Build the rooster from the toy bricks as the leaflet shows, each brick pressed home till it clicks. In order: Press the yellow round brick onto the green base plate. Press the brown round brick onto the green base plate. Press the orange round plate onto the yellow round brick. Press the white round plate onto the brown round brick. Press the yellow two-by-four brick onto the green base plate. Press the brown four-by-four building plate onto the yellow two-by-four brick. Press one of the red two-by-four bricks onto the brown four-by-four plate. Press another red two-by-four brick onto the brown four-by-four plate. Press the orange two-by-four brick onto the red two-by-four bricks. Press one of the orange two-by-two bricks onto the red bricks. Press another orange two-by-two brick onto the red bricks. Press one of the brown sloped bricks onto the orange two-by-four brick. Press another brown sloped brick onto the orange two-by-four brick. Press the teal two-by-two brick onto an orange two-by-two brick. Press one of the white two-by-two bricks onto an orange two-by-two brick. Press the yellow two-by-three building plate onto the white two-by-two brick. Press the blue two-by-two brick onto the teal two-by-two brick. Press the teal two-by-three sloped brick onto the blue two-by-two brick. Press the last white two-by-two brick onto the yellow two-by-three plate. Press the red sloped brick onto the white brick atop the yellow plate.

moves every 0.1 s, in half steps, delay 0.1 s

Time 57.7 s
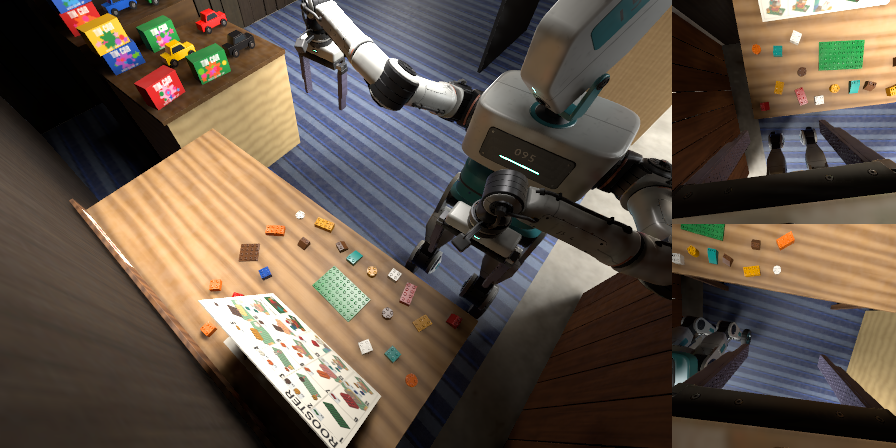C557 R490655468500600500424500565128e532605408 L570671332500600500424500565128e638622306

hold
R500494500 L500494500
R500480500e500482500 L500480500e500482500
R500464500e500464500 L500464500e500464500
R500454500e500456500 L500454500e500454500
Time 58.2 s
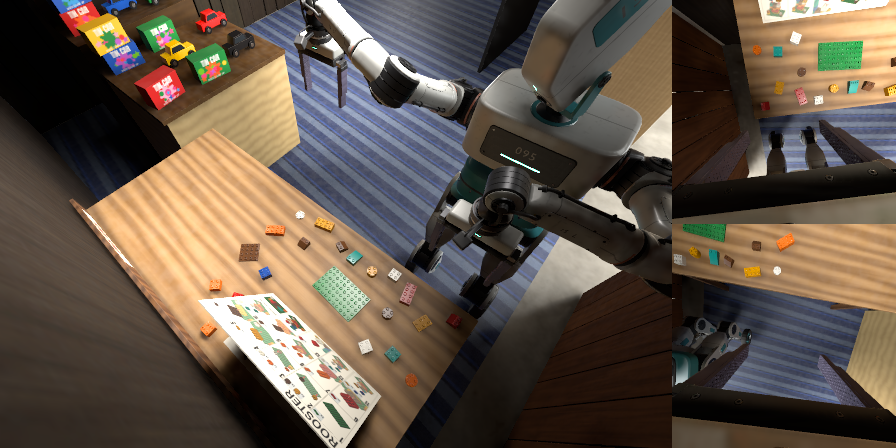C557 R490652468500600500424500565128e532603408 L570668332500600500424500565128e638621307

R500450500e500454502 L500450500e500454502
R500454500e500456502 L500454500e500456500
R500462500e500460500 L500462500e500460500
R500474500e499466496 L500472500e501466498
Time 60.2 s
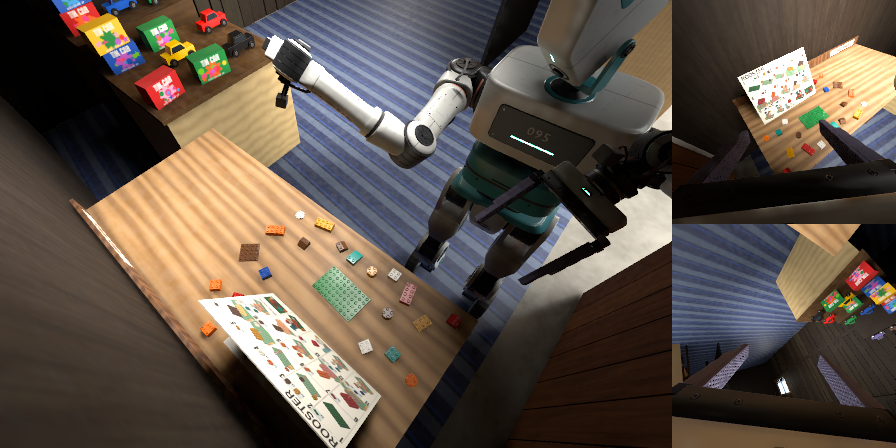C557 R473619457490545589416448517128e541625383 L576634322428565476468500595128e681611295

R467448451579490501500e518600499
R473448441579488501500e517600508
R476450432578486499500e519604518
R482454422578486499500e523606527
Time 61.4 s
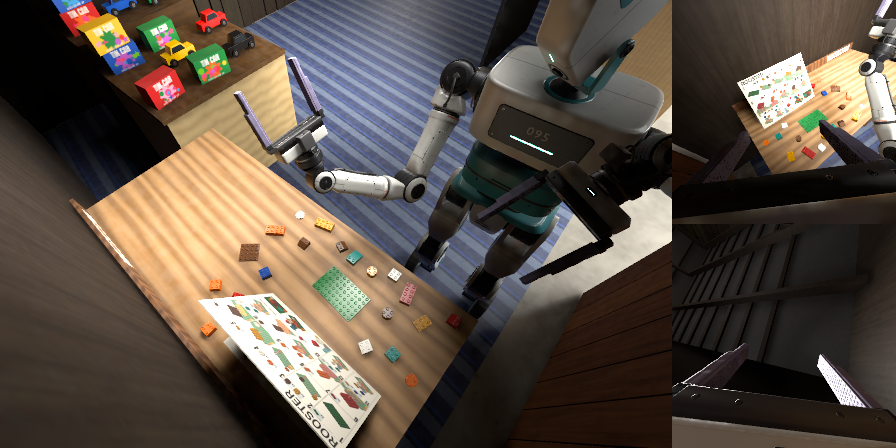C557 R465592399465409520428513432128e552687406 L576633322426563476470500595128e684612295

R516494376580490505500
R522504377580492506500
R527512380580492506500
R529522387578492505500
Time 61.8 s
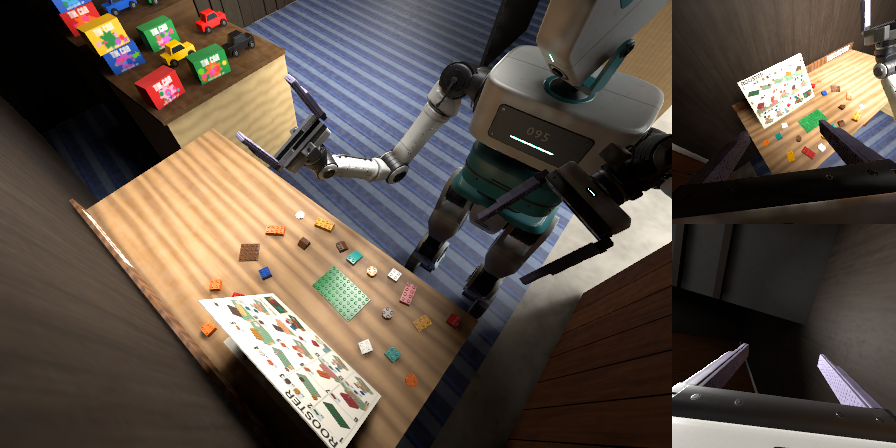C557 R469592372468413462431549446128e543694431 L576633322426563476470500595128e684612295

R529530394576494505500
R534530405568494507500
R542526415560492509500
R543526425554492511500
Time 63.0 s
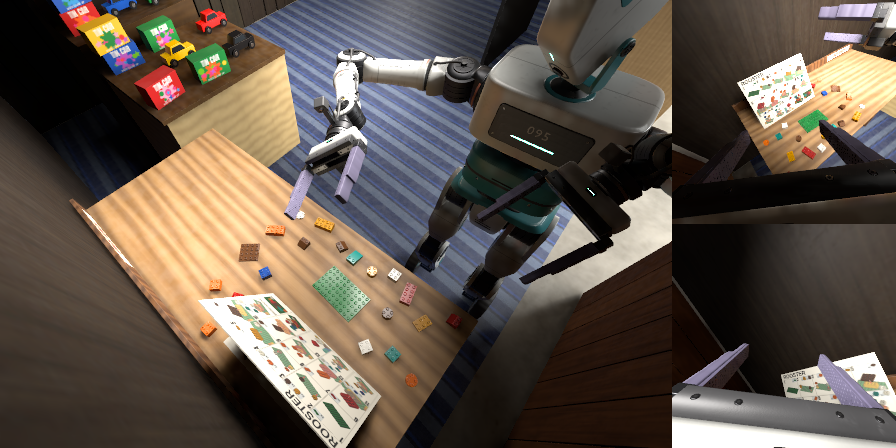C557 R491620336472503404425561523128e510634475 L576633322426563476470500595128e684612295

R569586536575502502500
R570584555579498503500
R566578566581496502500
R557566570577496501500
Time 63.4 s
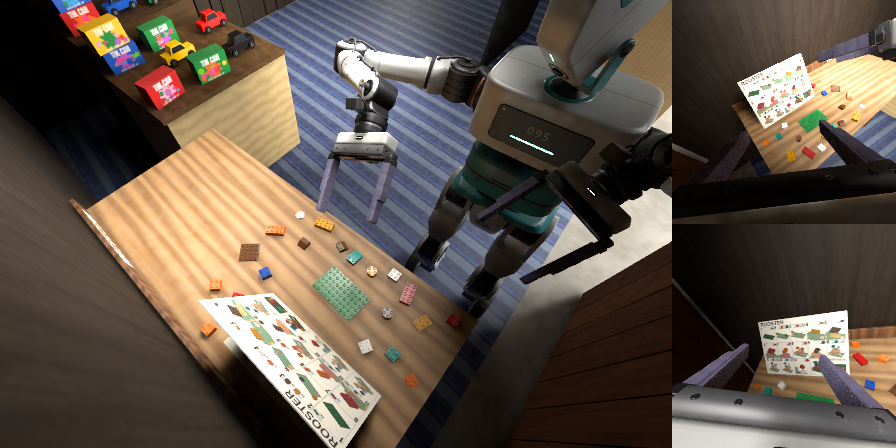C557 R505638346471552420423537552128e509625471 L576633322426563476470500595128e684612295

R548554568570498499500
R538542560558498500500
R531532550547498498500e499468455
R523524535532498498500e502472468
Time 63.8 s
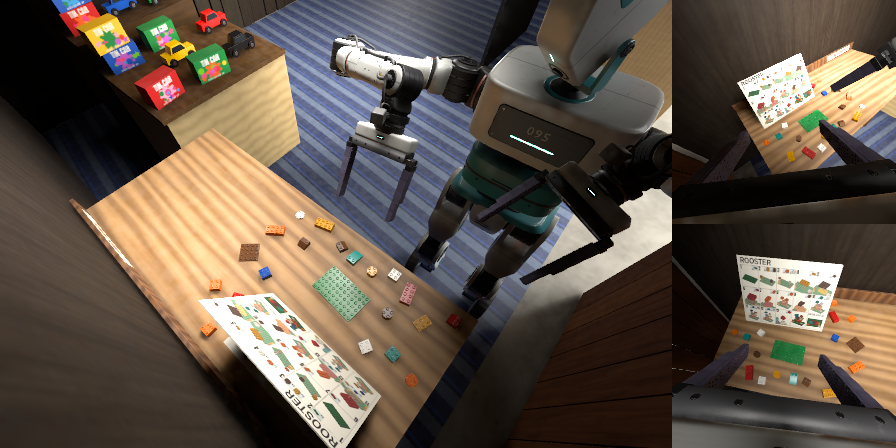C557 R515649360472583453422508562128e507618459 L576633322426563476470500595128e684612295

R516516523522500498500e501482479
R507508513512500499500e501488489
R503502503
hold
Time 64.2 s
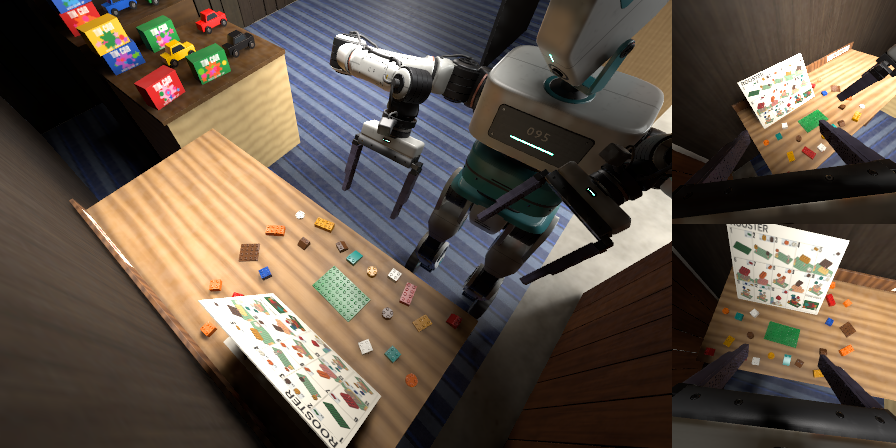C557 R518652365473590465421500562128e508613454 L576633322426563476470500595128e684612295

hold
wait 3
B499500498
B494500491
L500500500 B487500479
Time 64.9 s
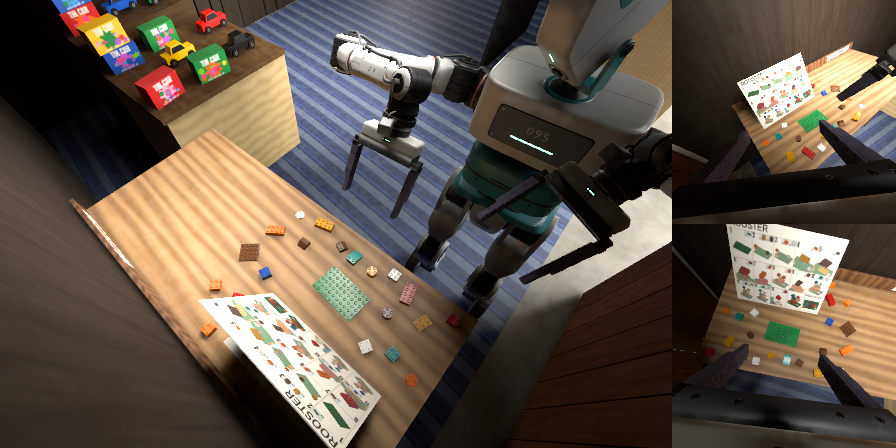C557 R518652365472590465422500562128e508613455 L576633323426563477470500595128e684612295

B479501467
R500498506 L499498504 B472501456
B465501446
B460502438
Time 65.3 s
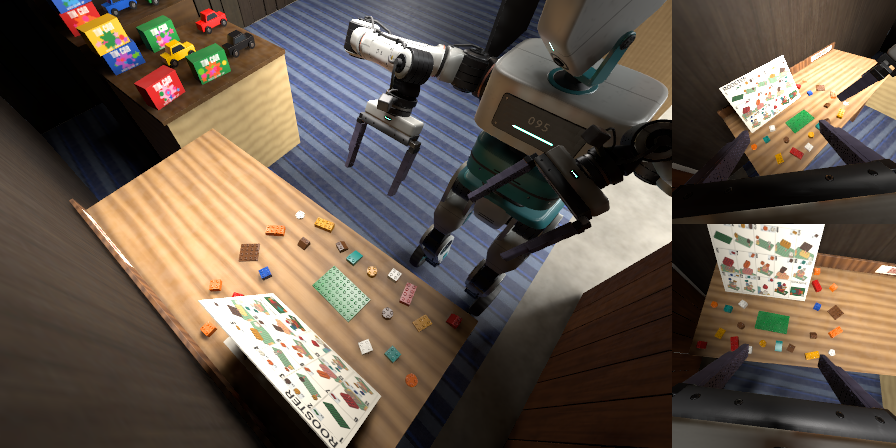C557 R520652386469590469429500571128e518613473 L572633337424563485481500598128e677612298

B456503432
L502498501 B454503427
L500498502500502502500 B453504424
R500500502 B452504424
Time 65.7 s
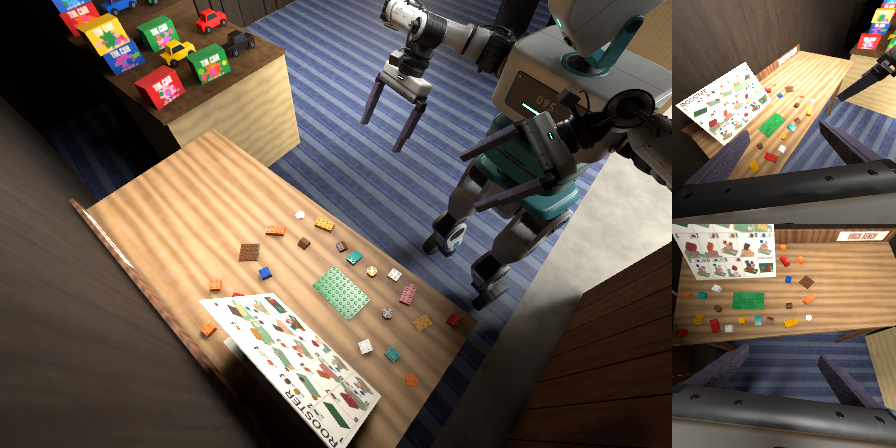C557 R530652426463590476446500584128e545613510 L571633367422563502502500600128e665612305

L501500498500500500500 B453503426
B456503430
B460503436
B464502443
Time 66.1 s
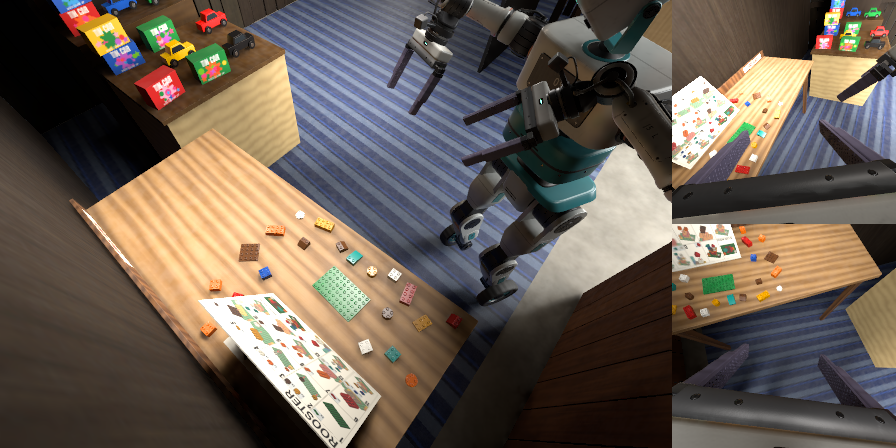C557 R549652464458589484466501594128e583613542 L576633397425563519525500597128e654612316

R499500496 B470501452
B476501463
B484500475
R497502497 L499502496 B492500487
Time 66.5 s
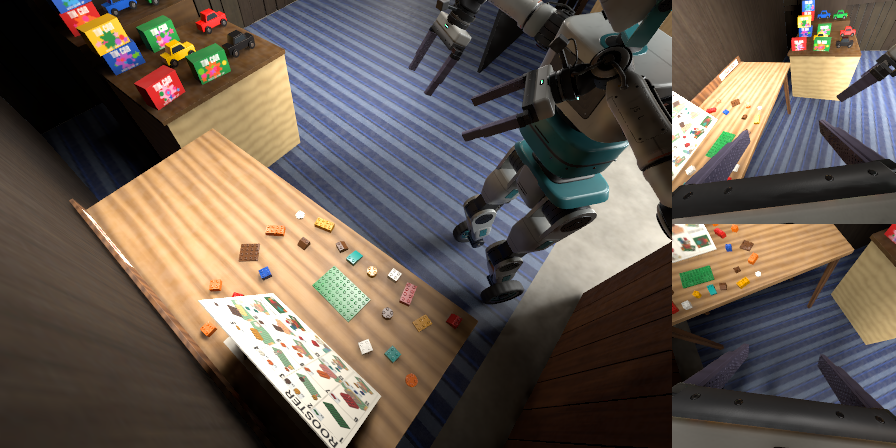C557 R565652484456589490479500598128e612613559 L582633414428563529538500593128e648612324

R497502497 L499502496 B500500494
B508500494
B517500488
R496502501 B526499481
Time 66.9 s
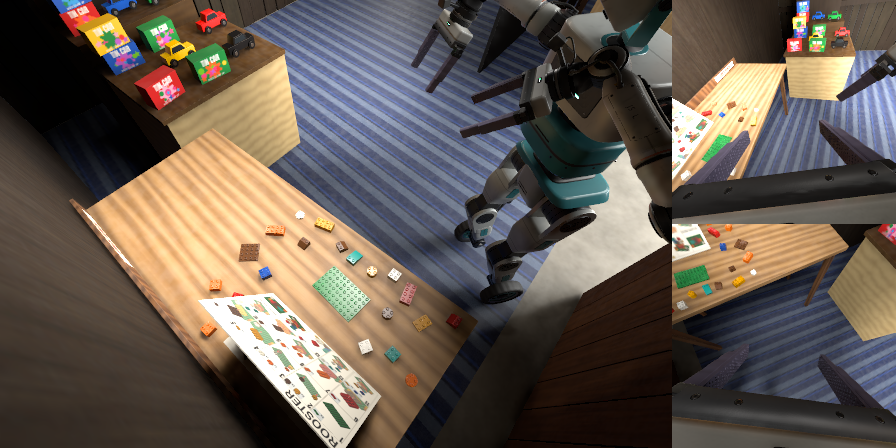C557 R565652486456589492481500598128e616613561 L581633416429563531540500592128e645613325

B535499474
L496502501 B542499468
L496502501 B549499462
R500500502 B555498458
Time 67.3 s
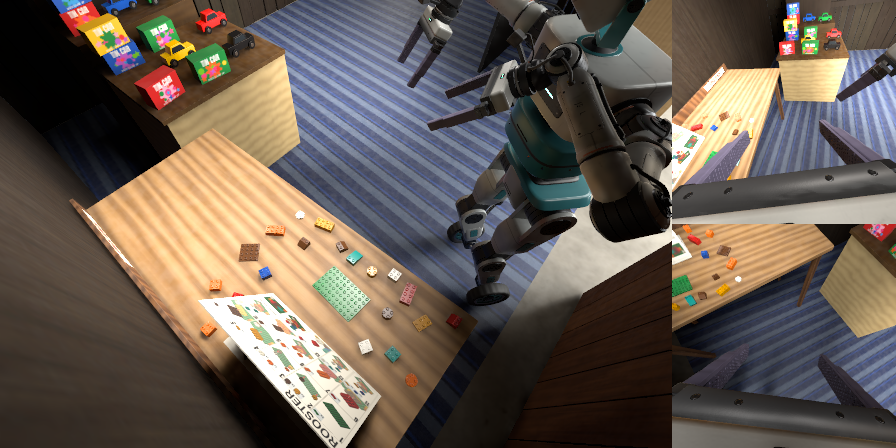C557 R552652495456589495490500599128e610613564 L562633424432563537548500588128e622613327

B559497454
B563497451
B566497449
B568497448
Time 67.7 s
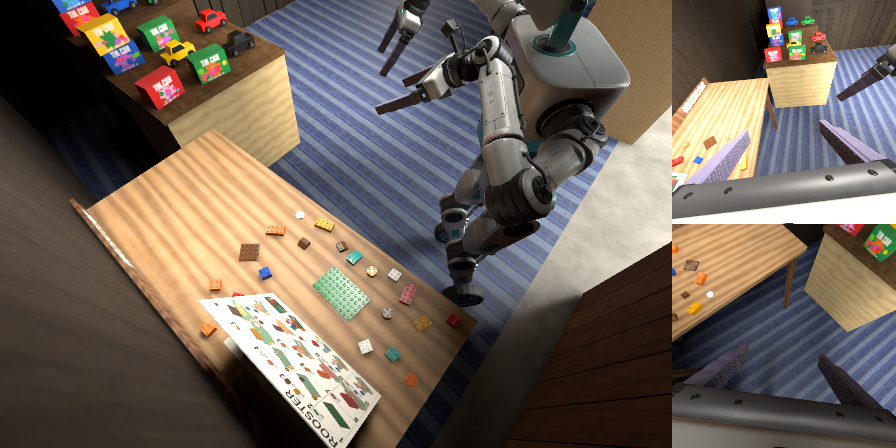C557 R534652513455589502504500600128e601613572 L533633441438563547560500580128e580613336

B569496448
B569496448
B566497449
B563497451
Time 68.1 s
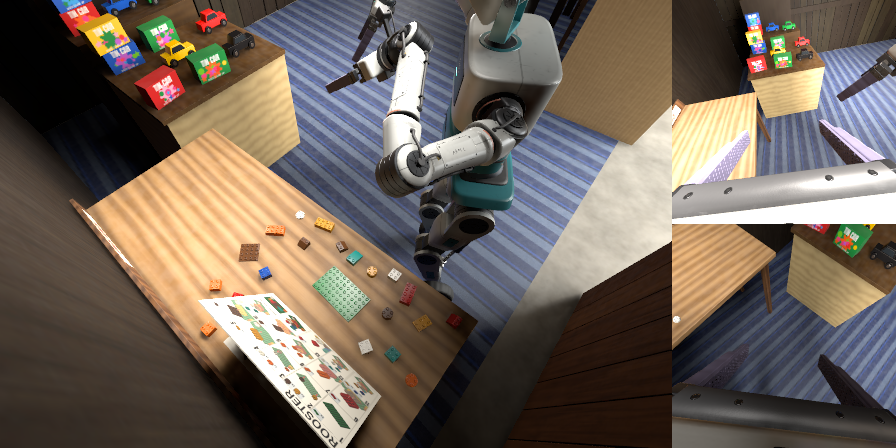C557 R515652535456590509520500598128e592613583 L503633464446563556572500569128e532613353

B559498455
L502498501 B554498459
R500500500 B548498463
B541499468
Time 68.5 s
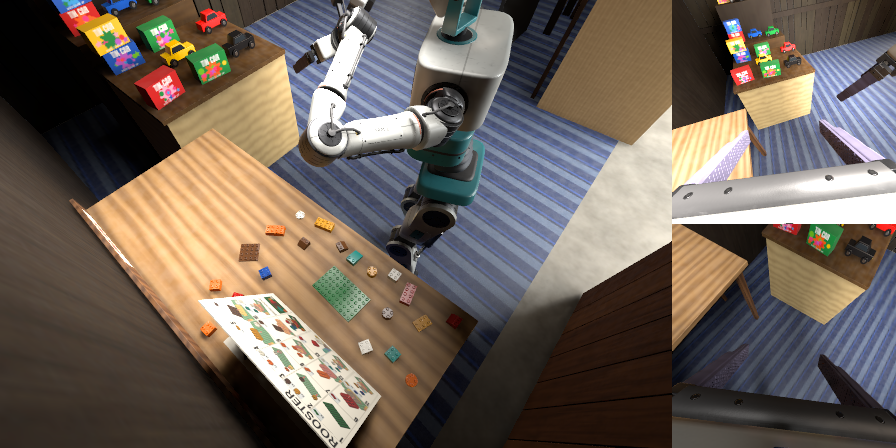C557 R503652556458590515533500594128e585613593 L481633488454563563581500559128e494613374

B534499474
B526499481
L501500498 B517500487
R501498498 B507500494
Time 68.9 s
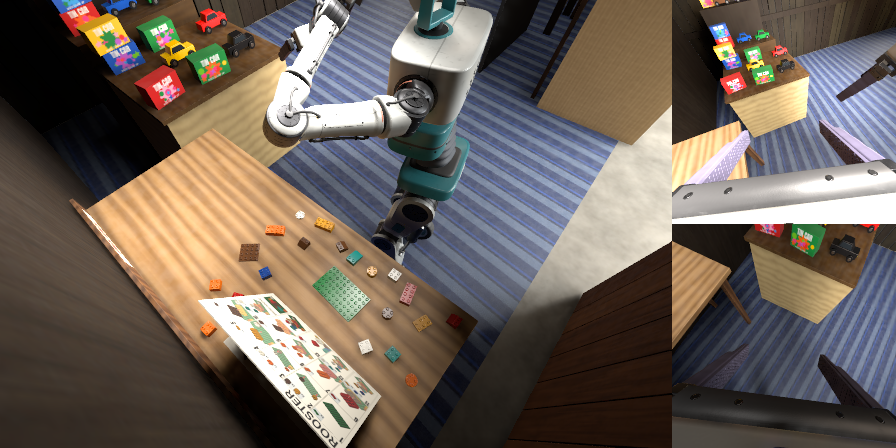C557 R497653568459590517540500592128e582613600 L471633502459563566585500553128e473612389

R501498496 L503498495 B502500501
B501500508
B503500514
B506500520
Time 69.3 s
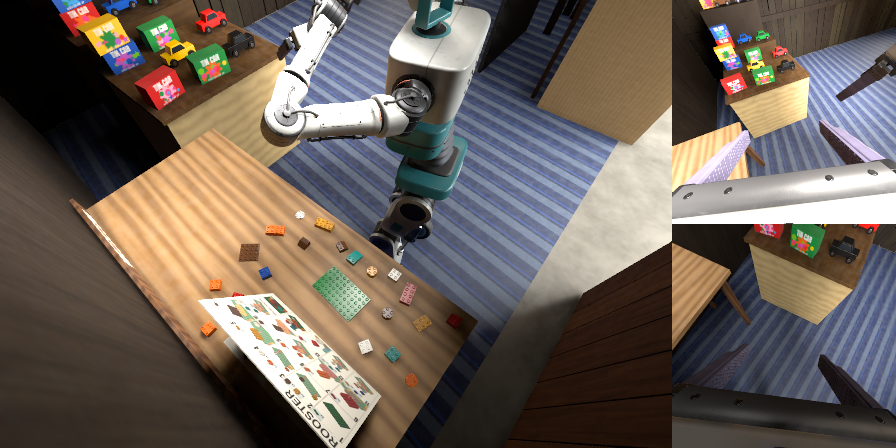C557 R496652568459590517540500592128e580613601 L470633501459563566585500553128e471613390

B508501526
L498500499 B510501532
R498500499 B511500538
L500500500500498500500 B513500543
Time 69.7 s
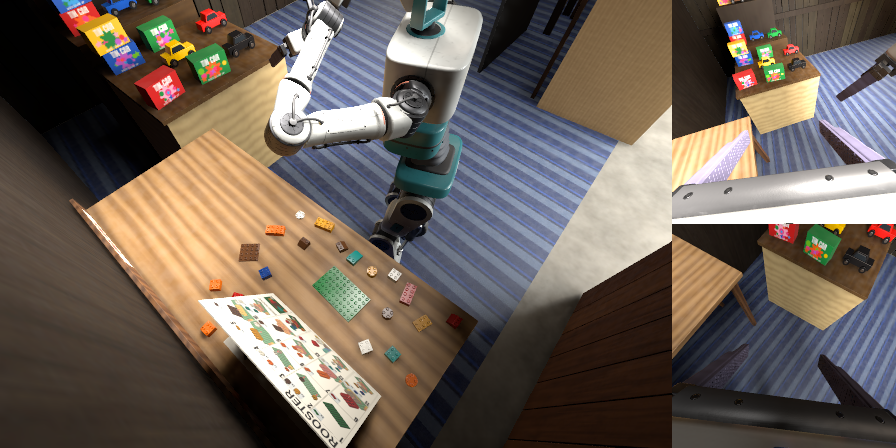C557 R484652561458590514531500595128e567613602 L464633492453563562579500561128e475613383

L500500500 B514501549
B515501554
B516501559
B518501563
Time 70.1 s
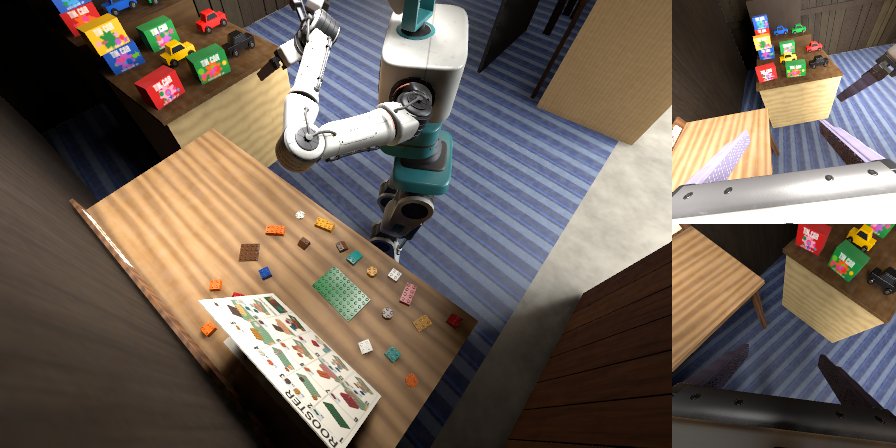C557 R464652547456590507516500599128e541613601 L455633476443563553568500573128e482612371

R500500500 B519501567
R500500498 B520501571
B521501575
B521502577
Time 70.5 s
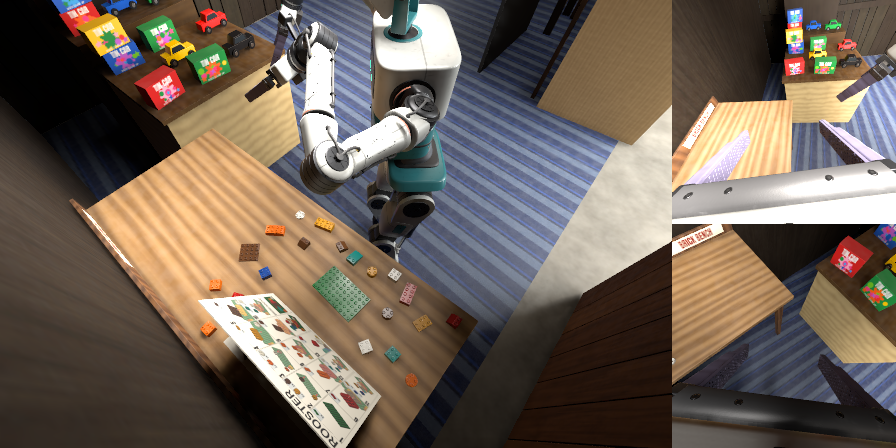C557 R444653528456590499498500600128e507613593 L448633456434563542554500584128e496612356

B522502579
B523502581
R500500498 B523502583
B523502584
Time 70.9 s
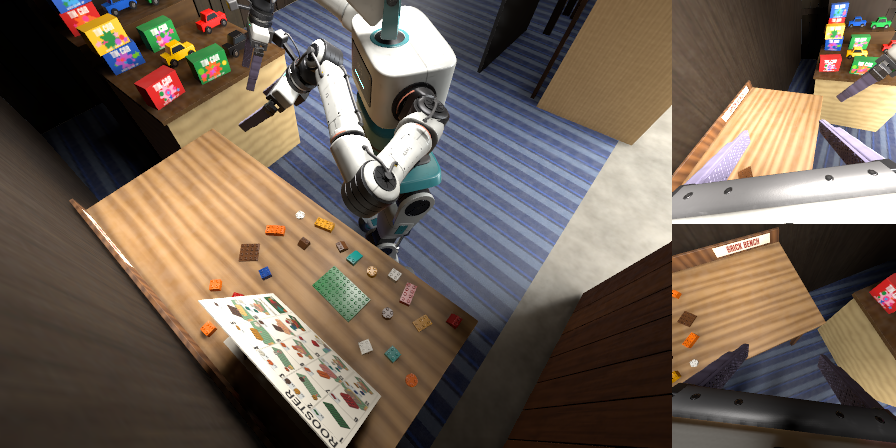C557 R422652492458590487471500596128e469613575 L446633424426563523529500596128e516612342

L501500498 B523501584
B523501583
B523502583
B523502582
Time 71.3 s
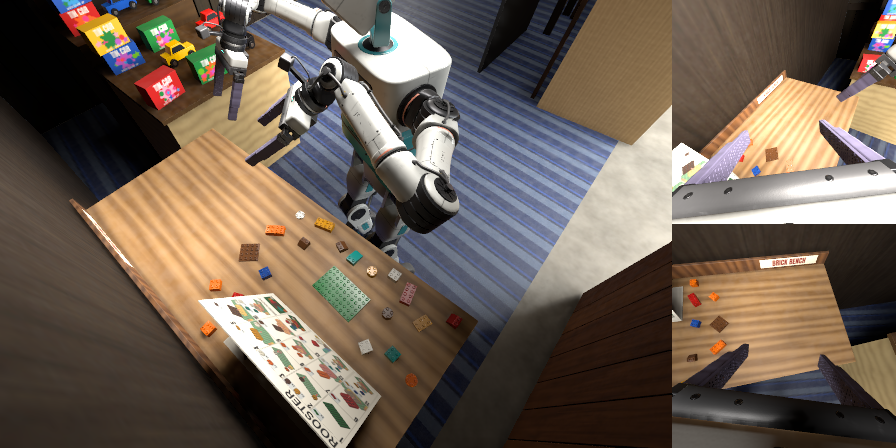C557 R411653455463590476447500585128e435613546 L451633395422563503504500600128e541613334

B523502580
B522502578
B521501576
B520501573
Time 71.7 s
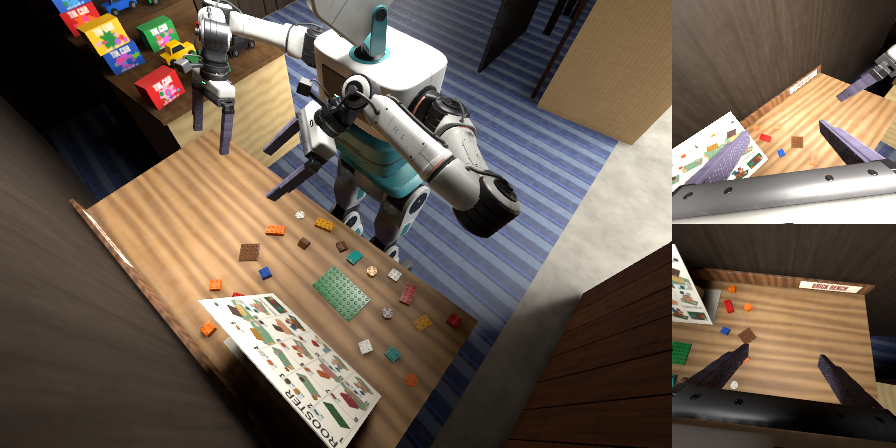C557 R410653421468590469430500572128e411613512 L461633372423563486482500598128e565613332

B520501570
B519501566
B517501561
R499498502 L499500502 B515501556
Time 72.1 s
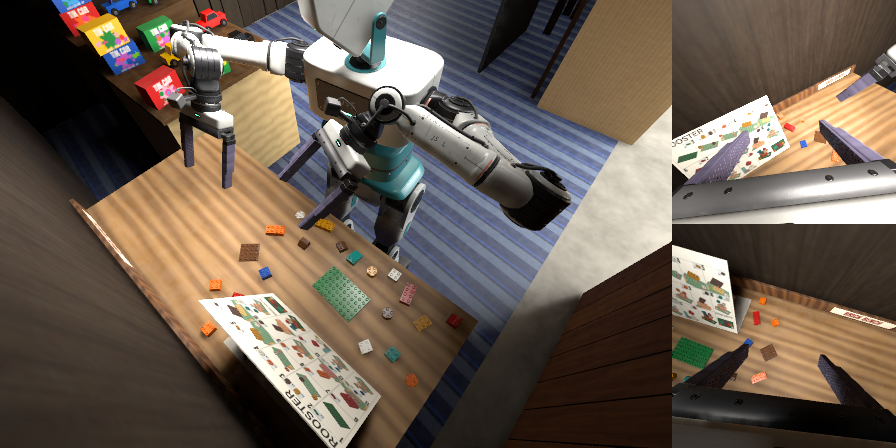C557 R416653385477590462415500553128e396613477 L478633350429563468459500591128e586613335

B514501552
B513501547
B512500541
B510500535
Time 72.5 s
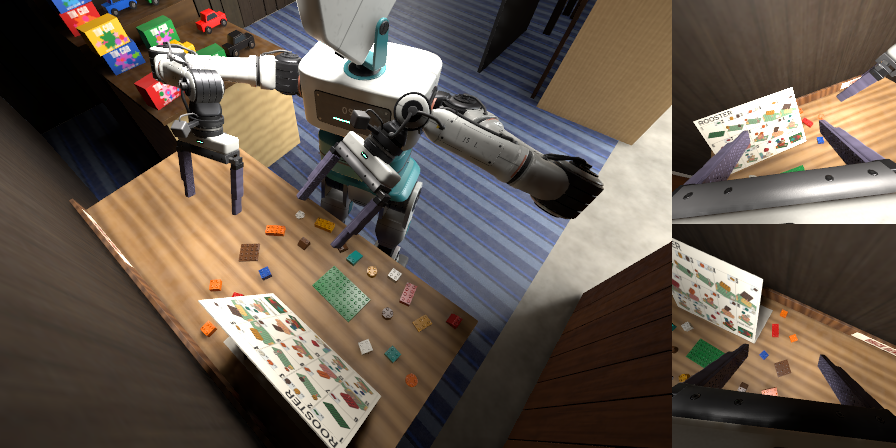C557 R425652364483590459408500539128e391613450 L492633338435563458446500584128e601612340

B508500530
R500500502 B507500524
L500500500 B505500517
R496500501 L498500500 B503500511
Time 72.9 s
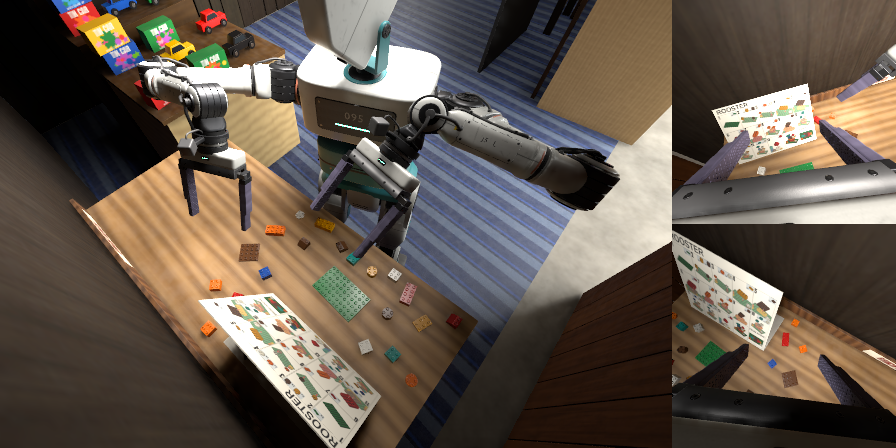C557 R431652353486590458405500531128e390613434 L500633333439563452439500579128e609612344

R497500503
R500500502
hold
hold
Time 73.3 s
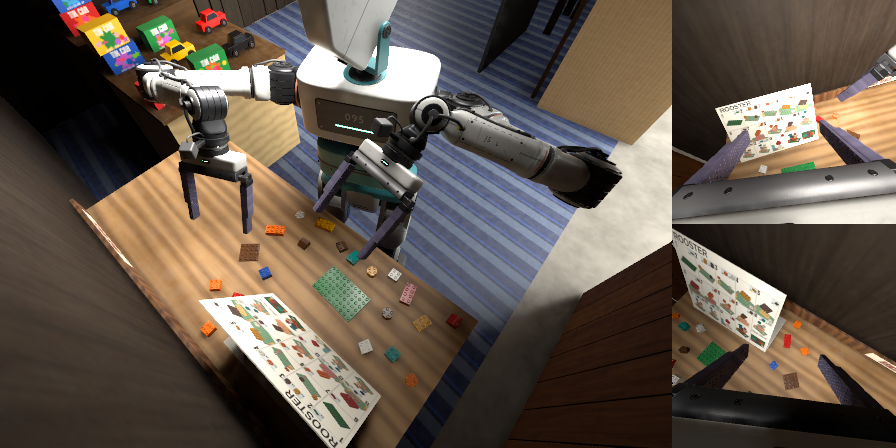C557 R432652351487590457405500530128e390613431 L501633332439563451438500578128e611612345

hold
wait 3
L506528507505498495460
L514558513511498487460
L522590521515496480460
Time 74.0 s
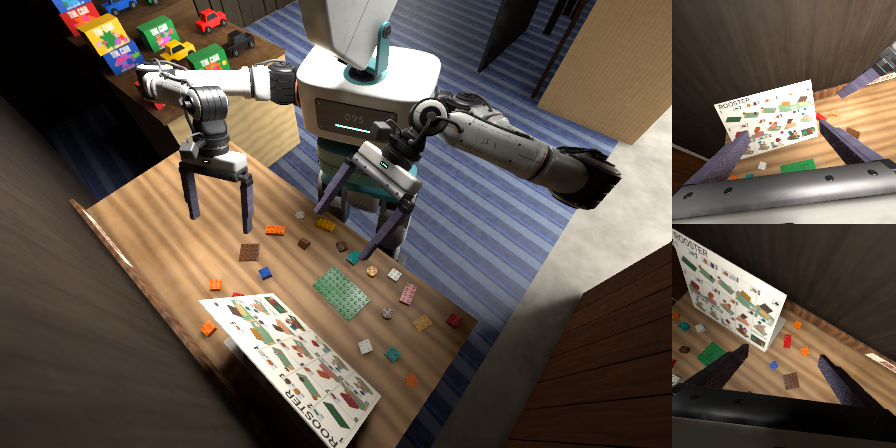C557 R432652351487590457405500530128e390613431 L502637333442566452437500578128e611613345

L530616528521496476460
L532624529522496474460e489524490
L533624531524494473465
L533624531524494471500
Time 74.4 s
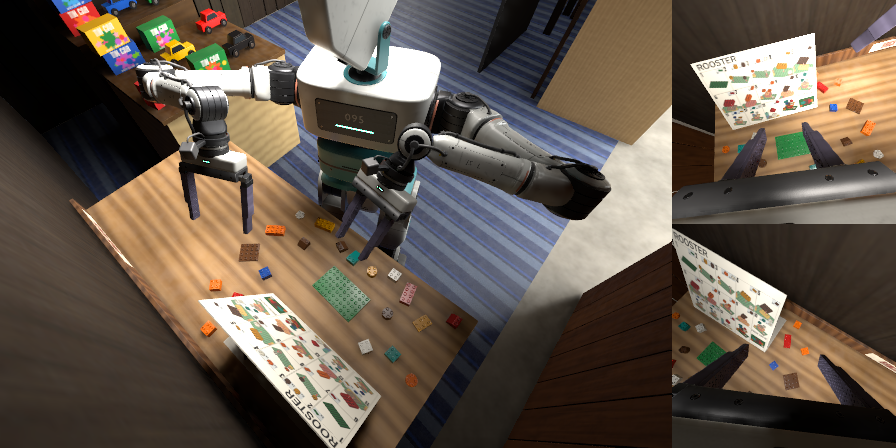C557 R432652351487590458405500530128e390613431 L508662339456582462435500576055e609618343

L533624531524496473500
L533622531524496473500
L533620533524494473500e474538488
L531620533524494473500
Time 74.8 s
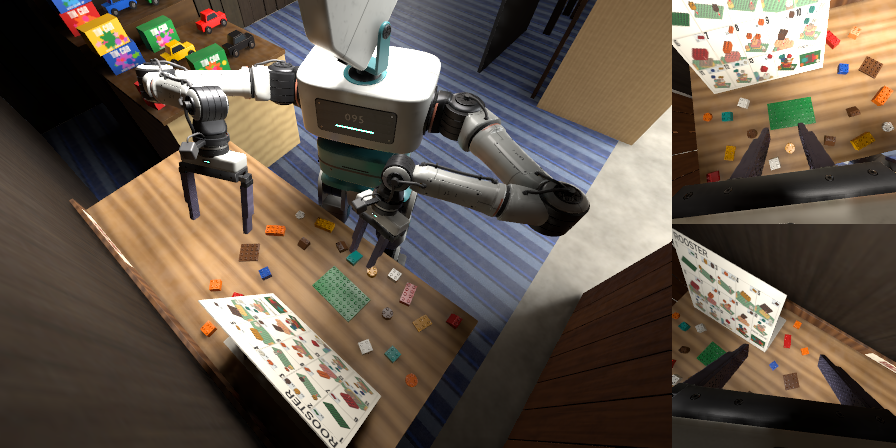C557 R432652351487590457405500530128e390613431 L515689346476594477432500573052e604627340

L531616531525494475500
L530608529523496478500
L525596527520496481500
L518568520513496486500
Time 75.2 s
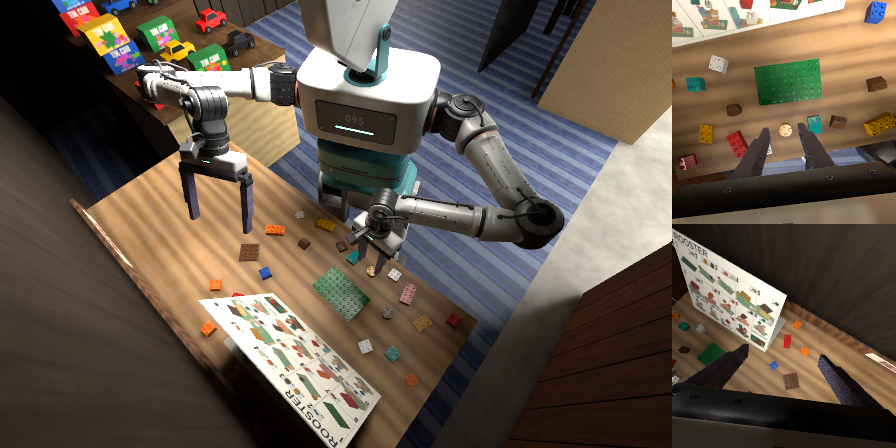C557 R432652351487590457405500530128e390614431 L522714353494600494429500570052e598637338

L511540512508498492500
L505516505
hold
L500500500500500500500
